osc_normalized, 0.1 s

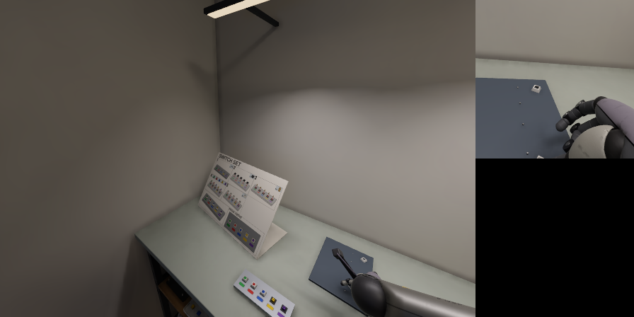R 515 -312 37, 53 15 -84, 26 -96 0, 36, tips 12 6 103, 13 72 97, 6 37 62, -8 34 55. Base. Camera 143 5 562, 93 7 -36, 7 -100 0

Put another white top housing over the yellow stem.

[-0.001, 0.000, -0.015, 0.000, 0.000, 0.000, 0.16, -0.003, 0.011, -0.014, 0.003, -0.022, -0.001, 0.000, 0.000, 0.000, 0.000, 0.000, 0.000, 0.000, 0.000, 0.000]
